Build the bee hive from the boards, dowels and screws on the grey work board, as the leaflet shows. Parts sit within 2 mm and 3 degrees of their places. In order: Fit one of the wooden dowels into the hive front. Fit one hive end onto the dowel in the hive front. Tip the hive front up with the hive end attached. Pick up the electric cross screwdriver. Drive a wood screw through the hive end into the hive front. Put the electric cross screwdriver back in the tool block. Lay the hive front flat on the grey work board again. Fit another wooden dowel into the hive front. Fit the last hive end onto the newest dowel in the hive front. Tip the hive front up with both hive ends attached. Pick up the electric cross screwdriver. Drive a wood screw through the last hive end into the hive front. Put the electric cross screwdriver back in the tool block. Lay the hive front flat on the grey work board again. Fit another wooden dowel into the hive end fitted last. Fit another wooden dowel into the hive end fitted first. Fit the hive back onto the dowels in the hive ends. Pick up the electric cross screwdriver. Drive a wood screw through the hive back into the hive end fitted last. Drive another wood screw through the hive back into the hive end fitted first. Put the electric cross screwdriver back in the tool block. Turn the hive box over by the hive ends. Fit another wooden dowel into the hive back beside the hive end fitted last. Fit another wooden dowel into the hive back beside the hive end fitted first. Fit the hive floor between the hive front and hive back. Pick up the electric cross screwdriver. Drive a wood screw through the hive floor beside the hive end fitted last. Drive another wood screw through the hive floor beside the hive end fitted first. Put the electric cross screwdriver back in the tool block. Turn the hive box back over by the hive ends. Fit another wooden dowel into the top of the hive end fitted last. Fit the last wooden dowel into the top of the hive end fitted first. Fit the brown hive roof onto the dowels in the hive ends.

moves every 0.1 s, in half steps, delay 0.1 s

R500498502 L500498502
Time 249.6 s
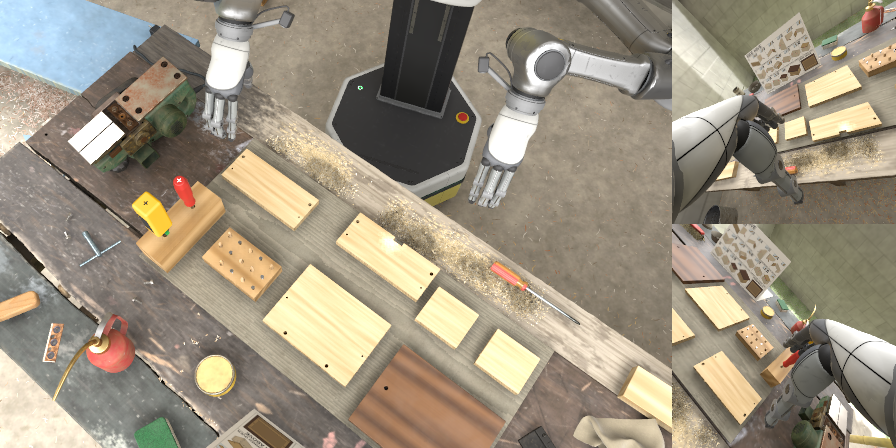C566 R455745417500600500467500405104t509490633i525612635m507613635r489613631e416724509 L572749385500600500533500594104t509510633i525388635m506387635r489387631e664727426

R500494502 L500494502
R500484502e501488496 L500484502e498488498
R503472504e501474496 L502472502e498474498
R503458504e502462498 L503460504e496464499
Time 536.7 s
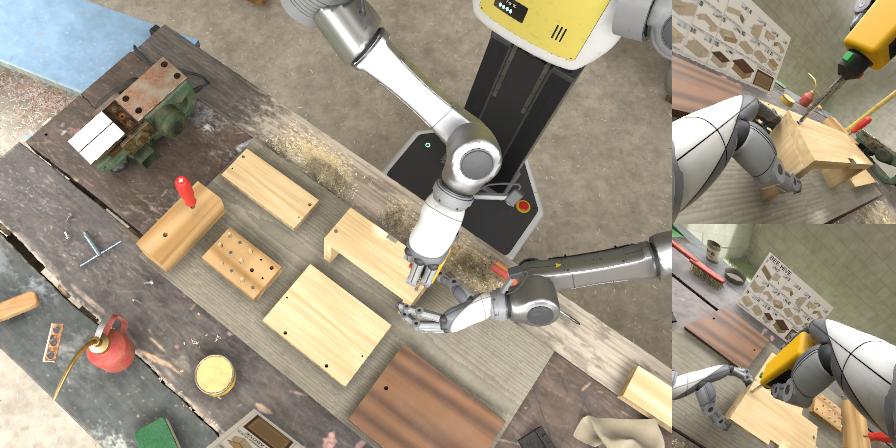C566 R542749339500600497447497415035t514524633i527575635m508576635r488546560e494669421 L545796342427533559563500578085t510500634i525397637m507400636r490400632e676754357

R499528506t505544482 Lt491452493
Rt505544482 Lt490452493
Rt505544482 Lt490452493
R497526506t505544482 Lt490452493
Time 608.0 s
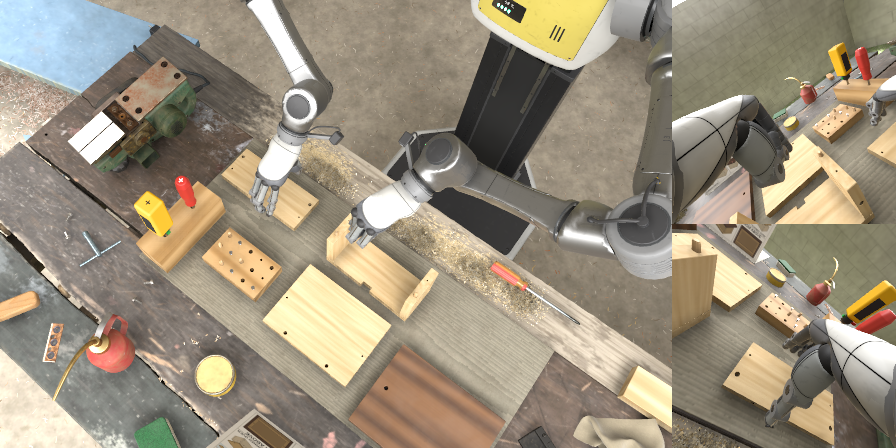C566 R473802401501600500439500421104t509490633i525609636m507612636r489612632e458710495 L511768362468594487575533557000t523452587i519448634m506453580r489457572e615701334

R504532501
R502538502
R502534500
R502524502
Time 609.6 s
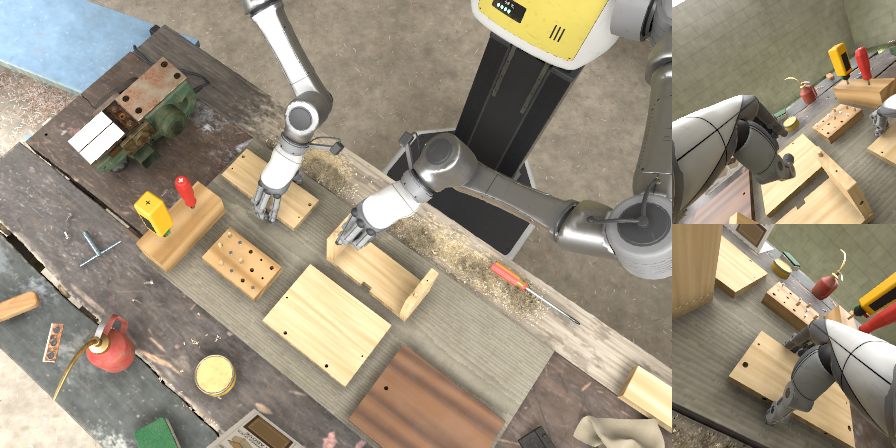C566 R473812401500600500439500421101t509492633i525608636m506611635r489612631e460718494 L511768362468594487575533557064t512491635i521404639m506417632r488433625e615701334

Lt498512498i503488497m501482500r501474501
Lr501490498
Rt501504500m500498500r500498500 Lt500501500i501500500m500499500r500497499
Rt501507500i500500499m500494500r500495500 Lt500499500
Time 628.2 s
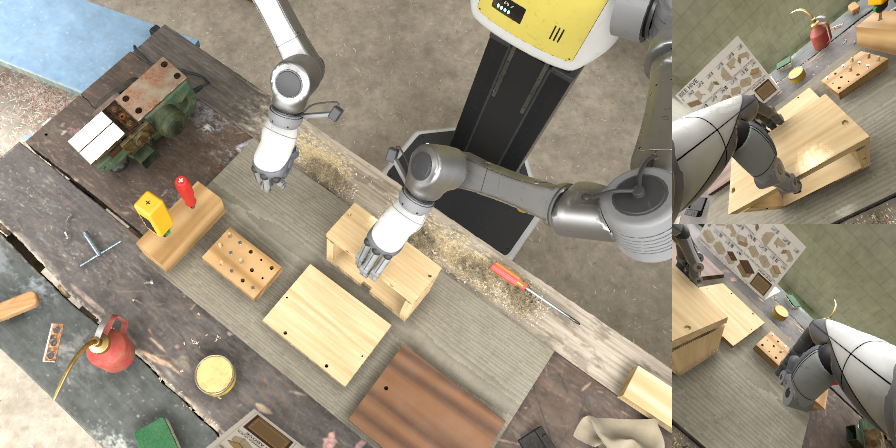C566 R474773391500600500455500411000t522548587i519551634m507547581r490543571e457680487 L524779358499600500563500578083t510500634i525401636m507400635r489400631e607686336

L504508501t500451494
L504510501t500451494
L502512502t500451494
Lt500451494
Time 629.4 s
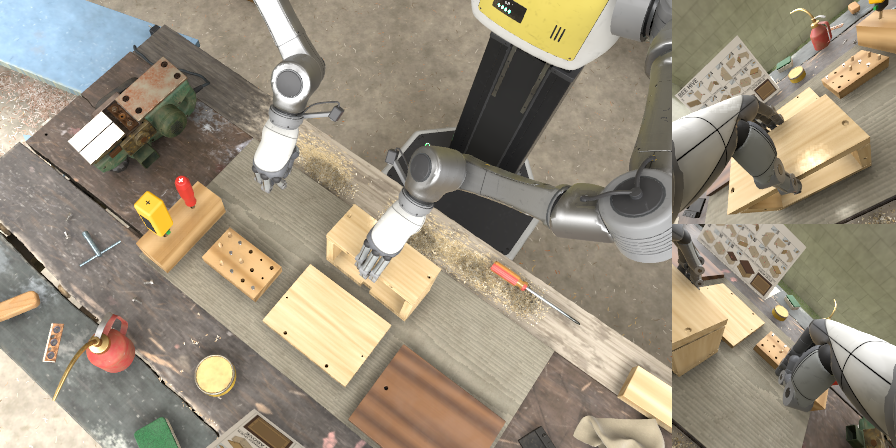C566 R474773391500600500455500411000t522548587i519551634m507547581r490543571e457680487 L524781357499600500563501577083t510500634i525401636m507401635r489400631e607688336

Re497552521 Lt500451494e494498501
Re496554519 Lt500451494
R502498500500500500500e500554514 Lt500451494
R502500500e501538508 Lt500450494
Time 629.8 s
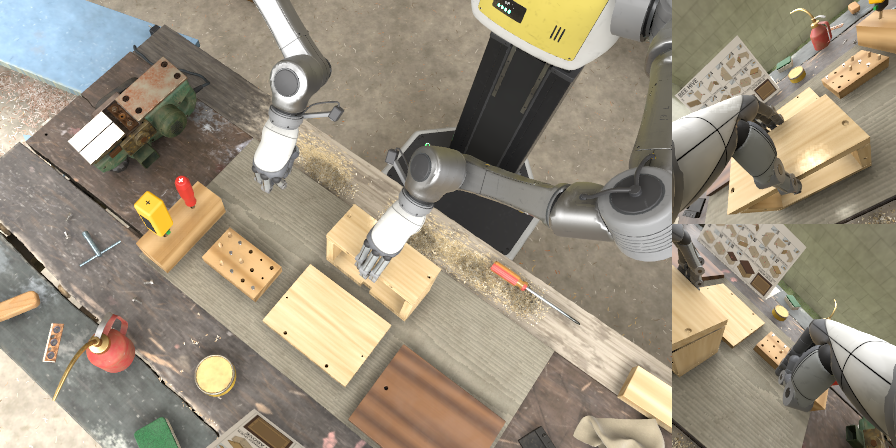C566 R474773391500600500455500411000t522548587i519551634m507547581r490543571e456693493 L524781357499600500563501578083t510500634i525401636m507401635r489400631e607687336

Lt500451494
Lt500450494
Lt500451494
Lt500451494
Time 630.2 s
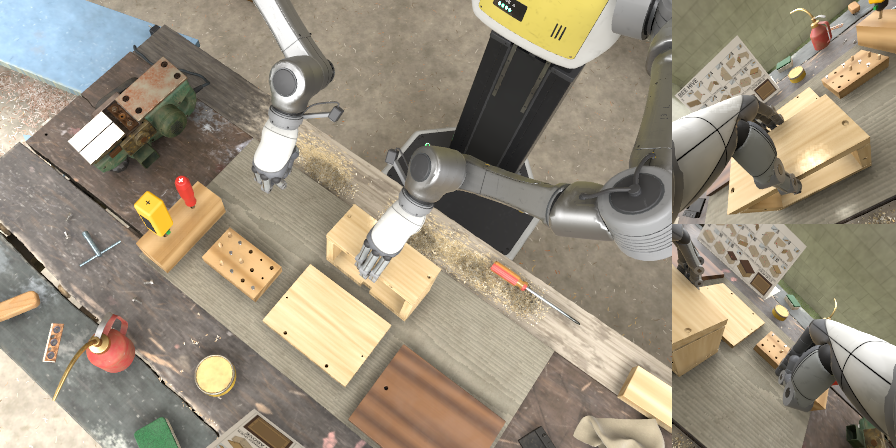C566 R474773391500600500455500411000t522548587i519551634m507547581r490543571e457695494 L524781357499600500563501577083t510500634i525401636m507401635r489400631e607686336

L502498500500500500500t500451494
Lt500450494
Lt500450494
Lt500450494
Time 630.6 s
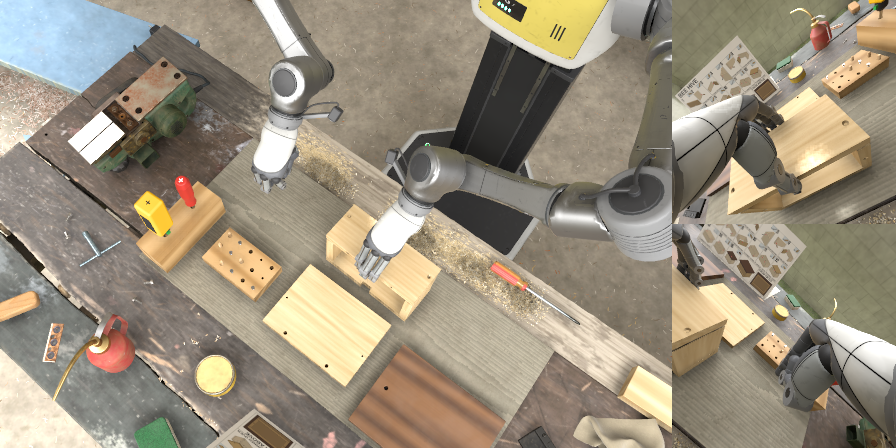C566 R474773390500600500455500411000t522548587i519551634m507547581r490543571e457695494 L524781357499600500563501577083t510500634i525402636m507401635r489400631e607686336

Lt500450494
Lt500451494
Lt500451494
Lt500450494
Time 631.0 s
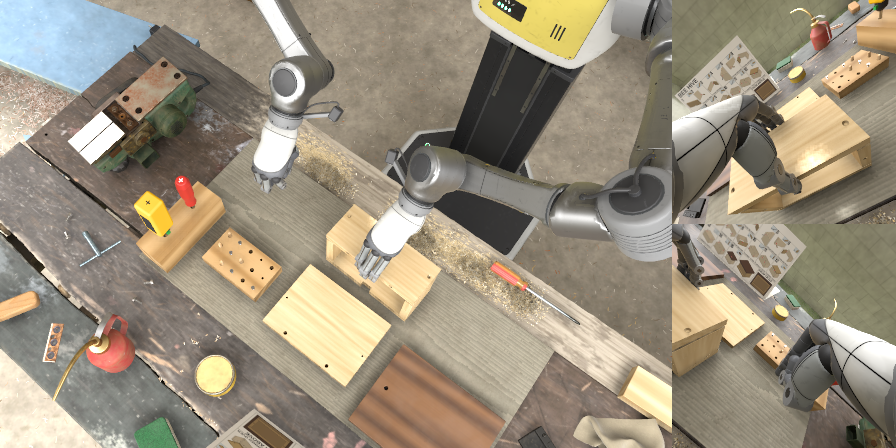C566 R474773391500600500455500411000t522548587i519551634m507547581r490543571e457695494 L524781357499600500563501577083t510500634i525402636m507401635r489400631e607686336

Lt500450494m500515499
Lt499474500i499514500m500508499r500504500
Lt500501500i500501500m500501500r500501500
Li500499500m500499500r500499500
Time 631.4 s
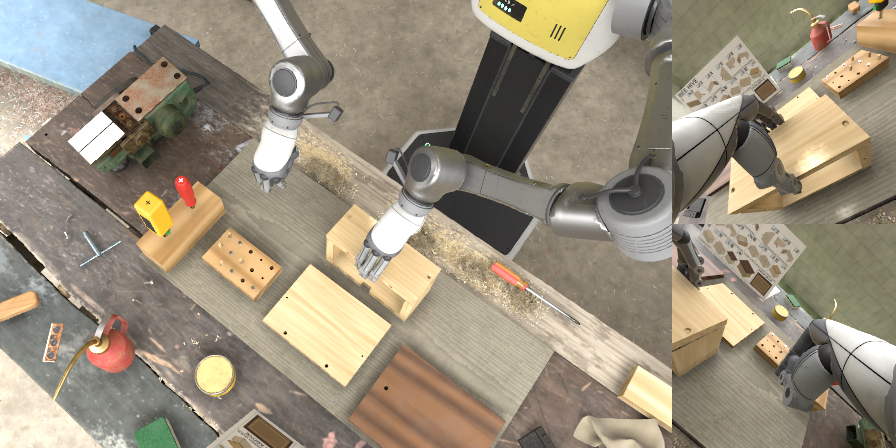C566 R474773390500600500455500411000t522548587i519551634m507547581r490543571e457695494 L524781357499600500563501578085t510502634i525401636m507400635r489400631e607686336

L504498501
Lt500499500i500499500m500499500r500499500
Li500499500m500499500r500499500
Lt499504500i500495500m500495500r500494500
Lt499507499i500489499m499488500r500489500
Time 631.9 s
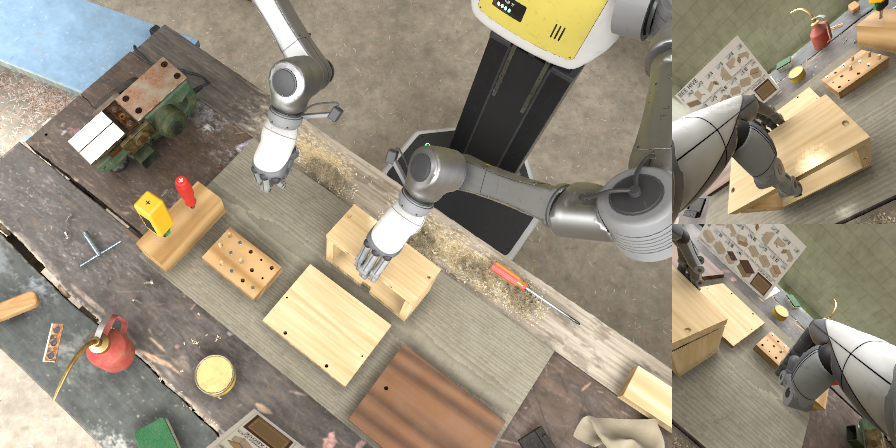C566 R474773391500600500455500411000t522548587i519551634m507547581r490543571e457695494 L524781357499600500563501577089t510503633i525398635m507398635r489398631e607686336

Lt499507499i499491500m499490500
L502498500t500503500m500495500r499495500
hold
Lt500499501
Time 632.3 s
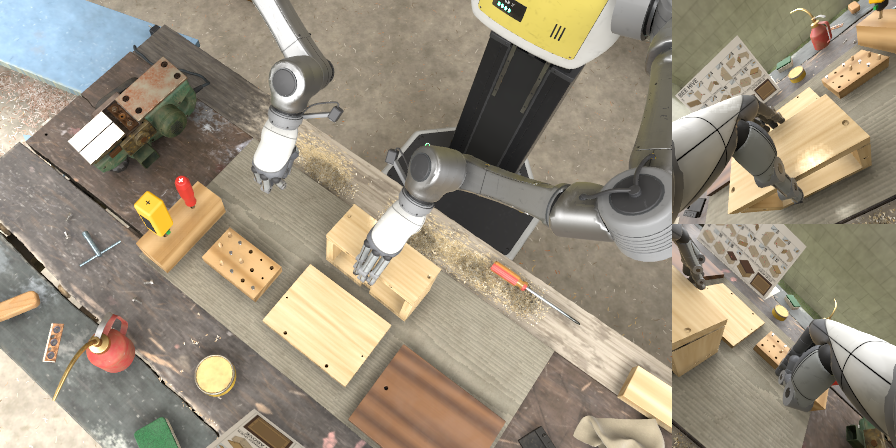C566 R474773391500600500455500411000t522548587i519551634m507547581r490543571e457695494 L524781357499600500563501578104t509511633i525388635m506388635r489388631e607686336

L502490502
L504472501502500500500
L510458497504500501500
L517452490507500507500
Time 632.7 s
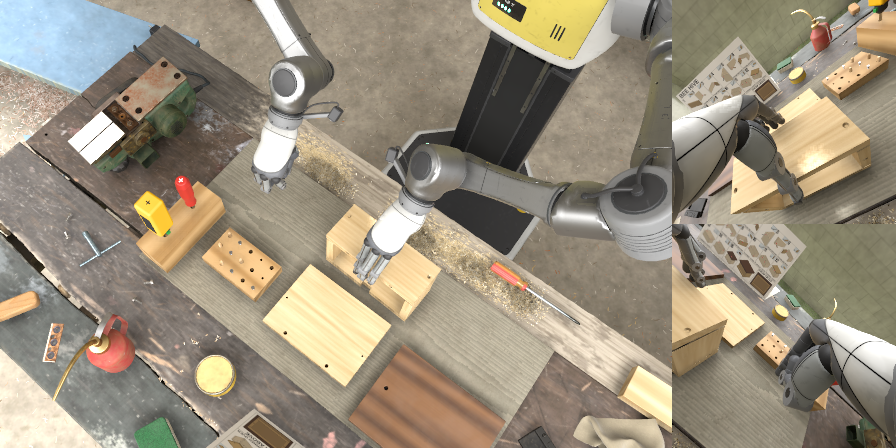C566 R474773390500600500455500411000t522548587i519551634m507547581r490543571e457695494 L524777357499600501563500577104t509510633i525389635m507388636r488388631e609683335

R522496487498500500500 L526460480512500517500e568488477
R557494458492498501500 L537480471519500524500e593508472
R582494437488496504500 L546498464524500527500
R590496432488496504500 L550502463524500527500
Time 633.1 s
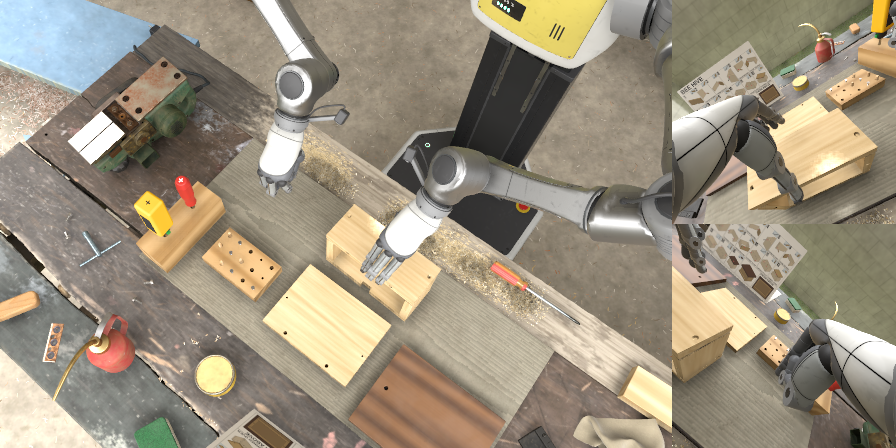C566 R482772385500600496456496410000t522548587i519551634m507547581r490543571e457700486 L529770353486598511563500577104t509510633i525389635m507388636r488388631e628684330

R588496434486498502500e520546421 L548502463524500529500
R586496436486498502500e524542420 L546502466524500529500
R586494436486496502500e530540417 L546502468524500529500
R586494436486496502500e535540417 L544504466524498529500
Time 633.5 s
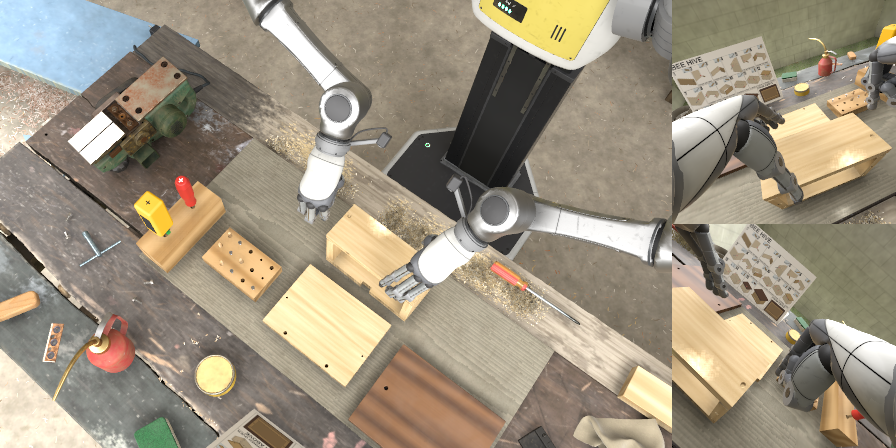C566 R501772369498599487458487410000t522548587i519551634m507547581r490543571e462709469 L538770346467590528564500577104t509510633i524389635m507388636r488388631e653693328

R586496436486498502500e540540418 L544504466524500529500
R586496434486498502500e546540419 L544504466524500529500
R586496436486496504500e550536421 L544506466524500529500
R584496436486496504500e555534424 L544506466524500531500
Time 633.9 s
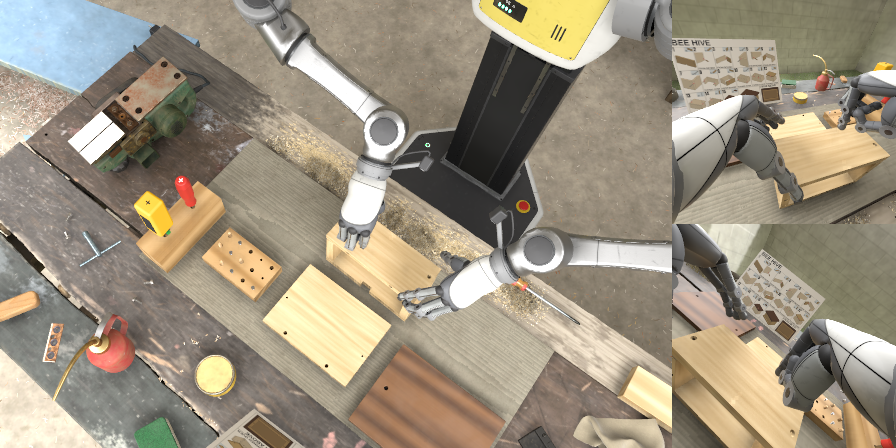C566 R519771354497597477460478411000t522548587i519551634m507547581r490543571e472717451 L546770339449575543564499577104t509510633i524389635m507388636r488388631e673705333

R584496436486498502500e559534428 L544510468524498531500
R583496439486498502500e562528431 L542516468524498529500
R566508453488498502500e554528449 L542532468526500529500
R537526473492498501500e535530475 L540554468524500529500
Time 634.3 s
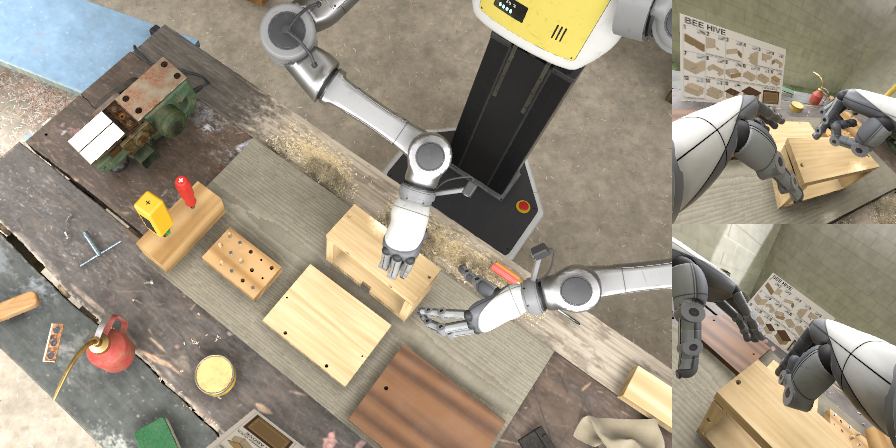C566 R536770341496595469462470412000t522548587i519551634m507547581r490543571e482721439 L554772333437557553564499577104t509510633i524389635m507388636r488388631e684719341

R513534492e519528493 L528568480521498525500
R500530502e508522503 L504568501517498520500
R497524504e506516503 L488552516510498513500
R499522504 L482528516505498505500
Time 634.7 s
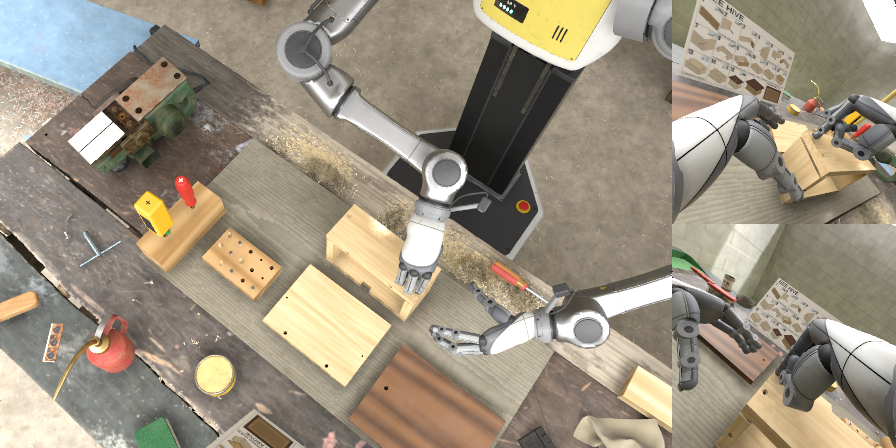C566 R541777337496594466463467413000t522548587i519551634m507547581r490543571e487727436 L559785329428535561564499576104t509510633i524389635m507388636r488388631e686743353

R499528504 L487510512
R498534502i499500500
R496538501
R496538501
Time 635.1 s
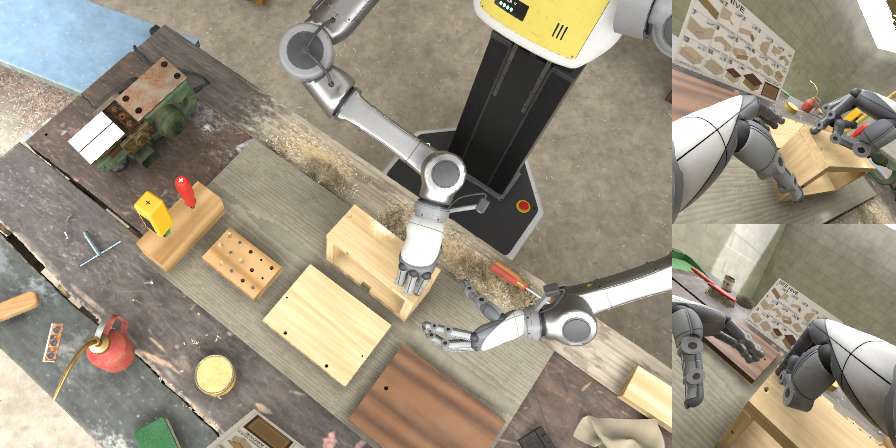C566 R541778337495593464463465414000t522548587i518552635m507547581r490543571e488729437 L557787331428533560564499577104t509510633i524389635m507388636r488388631e684745354

R496528501
R494508501
R489486506e488482502
R478462517i500499499e473466510 L498498502
